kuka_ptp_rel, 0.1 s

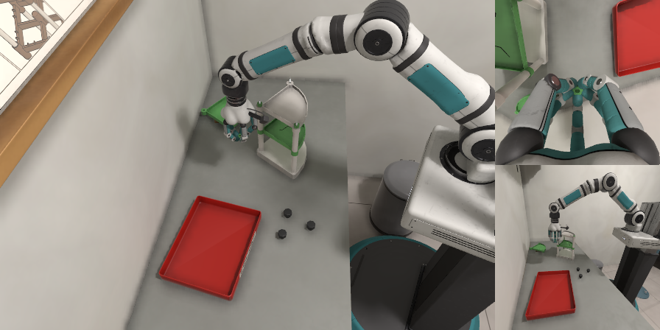R joints -6 48 75 0 57 -24, 704 70 240, -1 -1 -100, 86 50 -1, 12, tips 0 -14 146, 13 -4 146, 8 12 146, -8 12 146, -13 -4 146. Torso joints 706. Base. Camera 233 787 1110, 34 -54 -77, -88 -48 -5

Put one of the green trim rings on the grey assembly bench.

PTP_REL {A1 -0.32, A2 2.76, A3 -0.53, A4 0.00, A5 -2.23, A6 0.32}
GRIP(0.3)
